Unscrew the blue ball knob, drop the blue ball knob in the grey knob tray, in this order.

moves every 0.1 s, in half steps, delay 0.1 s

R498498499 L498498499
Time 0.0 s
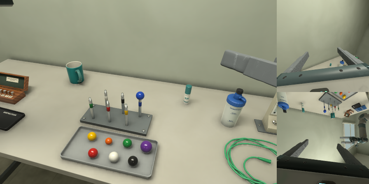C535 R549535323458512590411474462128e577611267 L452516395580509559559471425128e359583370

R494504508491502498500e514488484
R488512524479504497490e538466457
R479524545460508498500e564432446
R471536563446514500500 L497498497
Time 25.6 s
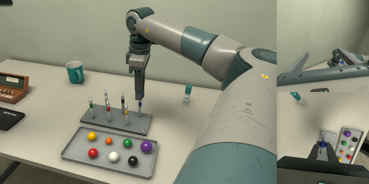C535 R502604392500600500500500400031e556547326 L451516395580509559559471425128e359582370

R505498495499344498500
R505496495499344498500
R505496497499344498500
R503494497499344498500
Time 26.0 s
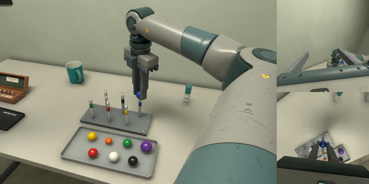C535 R502604392500600500574500433031e557547326 L451516395580509559559471425128e359582370

R503494497499344498500
R503492497499344498500
R503492497500352500500
R503492497500392500500
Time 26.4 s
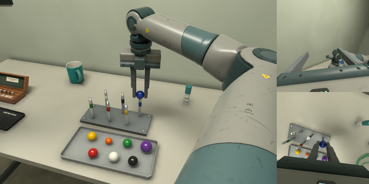C535 R503604392500600500599500510031e557547326 L451516395580510559559471425128e359582370

R501492498499436498500
hold
hold
hold
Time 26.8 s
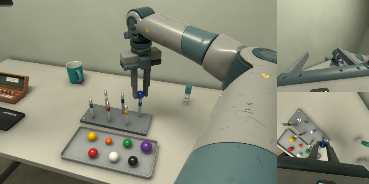C535 R503604392500600500593500537031e556546326 L451516395580510559559471425128e359582370

hold
R501494498502512499515
R501494498502528499509
R501498496500566500500
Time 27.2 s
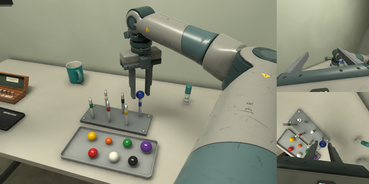C535 R503603392500600500594500533041e557546326 L451516395580509559559471425128e359582370

R499504498500604500500
R499504498500634500500
R499502498500648500500
R501500496500652500500e497500503
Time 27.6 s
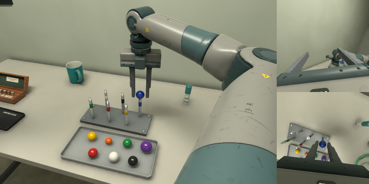C535 R503604392500600500598500482040e556546326 L451516395580510559559471425128e359582370

R501498496500652500500
R501498498502654499500
R499500498502654499500
R499500498502654499500
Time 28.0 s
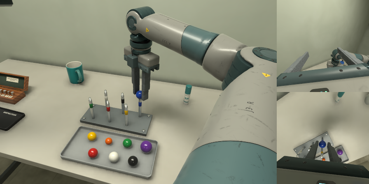C535 R503604392500600500544500410040e556546326 L451516395580509559559471425128e358582370

R499498498500654500500
R499498498501654502500
R499496498501654502500
R499498498502654499500e498498501 Le502504501
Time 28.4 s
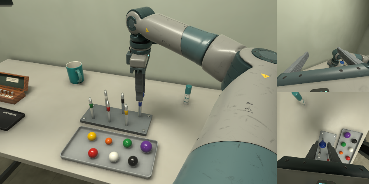C535 R503604392500600500462500407040e556547326 L451516395580510559559471425128e358582370

R501498498502654499500
R501498498502654499500
R501496498500654500500
R499498496500654500500
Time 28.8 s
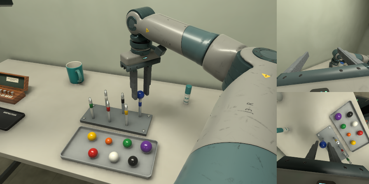C535 R503604392500600500406500466040e557546326 L451516395580510559559471425128e359582370

R499498496500654500500
R499500496500654500500
R499498498502654499500
R501498498502654499500
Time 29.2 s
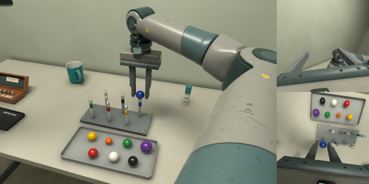C535 R503604392500600500412500547040e556547326 L451516395580509559559471425128e359582370

R499498498502654499500
R501498498500654500500
R499498498500654500500
R499498498500654500500
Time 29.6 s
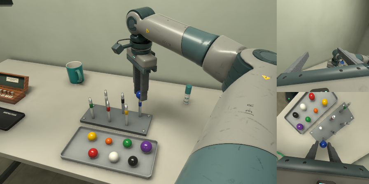C535 R503604392500600500476500597040e557547326 L451516395580509559559471425128e359582370

R499498498500644500500
hold
R501498498500536500484
R501498498500460500500
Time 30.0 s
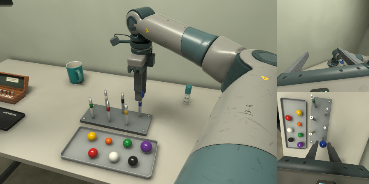C535 R503604392500600500535500594031e556548326 L451516395580510559559471425128e359582370

R499498496500404500500
R499498496500368500500
R499498496500352500500
R499498496500346500490
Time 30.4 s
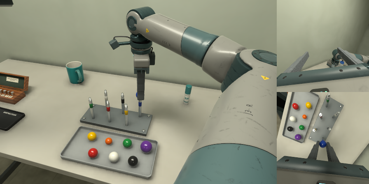C535 R503604392500600500478500598031e556547326 L451516395580510559559471425128e359582370

R498498494500346500500
R500498494498346501500
R500498494498346501500
R500498494498344501500
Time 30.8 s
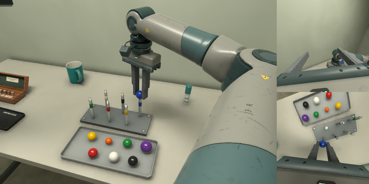C535 R503604392500600500413500549031e556547326 L451516395580510559559471425128e359582370

R500498494499344498500
R500498494499344498500
R502498493498344499500
R502498493498344499500
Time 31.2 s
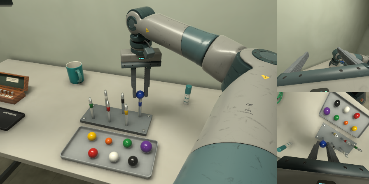C535 R502604392500600501405500468031e556547326 L451516395580509559559471425128e359582370

R502498493498346499500
R502498493499346498500
R504498493499346498500
R504498493499344498500
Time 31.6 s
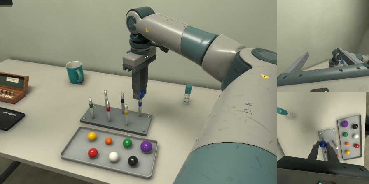C535 R502604392500600500451500413031e556547326 L451516395580509559559471425128e359582370

R505498495499344498500
R505498495499344498500
R505498495499346498500
R505496495499346498500
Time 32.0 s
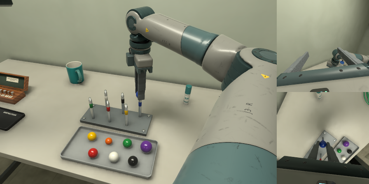C535 R502604392500600500532500405031e556547326 L451516395580509559559471425128e359582370

R505496497499346498500
R503494497499344498500
R503494497499344498500
R503492497499344498500
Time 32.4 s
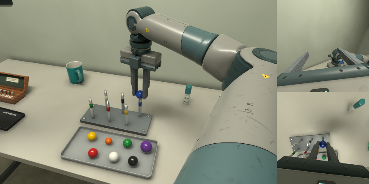C535 R502604392500600500595500470031e557547326 L451516395580509559559471425128e359582370

R503492497500354500500
R503492497500392500500
hold
hold
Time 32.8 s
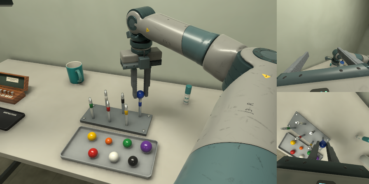C535 R503604392500600500594500534031e557547326 L451516395580510559559471425128e359582370

hold
R501492498
hold
R501492498500502500514
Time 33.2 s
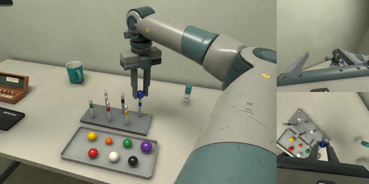C535 R503604392500600500593500537031e557546326 L451516395580509559559471425128e359582370

R501494498500510500509
R499498496500526500500
R499504498500566500500
R499502498500604500500
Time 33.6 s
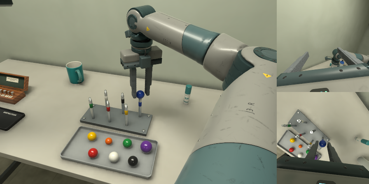C535 R503603392500600500597500525040e557546326 L451516395580509559559471425128e359582370

R499502498500634500500
R499500498500648500500e498496501
R499500496500652500500
R501498498500654500500
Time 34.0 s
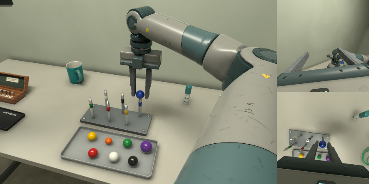C535 R503604392500600500588500453040e556546326 L451516395580510559559471425128e359582370

R501498496500654500500
R501498498500654500500
R499498498502654499500
R499498498502654499500
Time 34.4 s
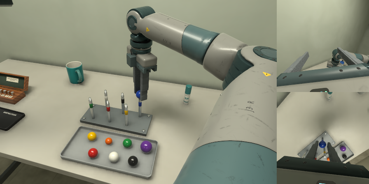C535 R503604392500600500534500406040e557546326 L451516395580509559559471425128e358582370

R499498498502654499500
R499498498500654500500
R501498498500654500500
R499498498500654500500
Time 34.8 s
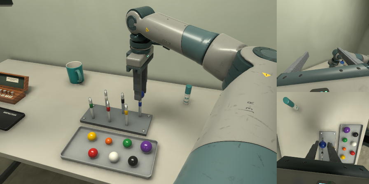C535 R503604392500600500444500417040e556546326 L451516395580510559559471425128e359582370

R499498496502654499500
R499498496502654499500
R501498498502654499500
R501498498500654500500
